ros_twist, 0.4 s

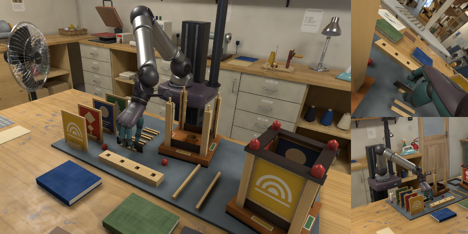R 639 138 42, 0 0 -100, 100 1 0, 21, tips 15 29 124, 24 65 125, 6 65 125, -10 40 66, -21 39 60. Base. Camera 1188 607 493, -79 -44 -44, -50 86 5

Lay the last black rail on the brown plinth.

twist: {linear: {x: 0.000, y: -0.001, z: -0.002}, angular: {x: 0.00, y: 0.00, z: 0.00}}
gripper: {position: 0.018}
thumb: {thumb_x: 0.000, thumb_y: 0.006, thumb_z: 0.000}
index: {index_x: 0.000, index_y: -0.007, index_z: 0.000}
middle: {middle_x: -0.002, middle_y: -0.006, middle_z: 0.000}
ring: {ring_x: 0.000, ring_y: 0.000, ring_z: 0.000}
little: {little_x: 0.000, little_y: 0.000, little_z: 0.000}
cmd_vel: {linear: {x: 0.000, y: 0.000}, angular: {z: 0.000}}
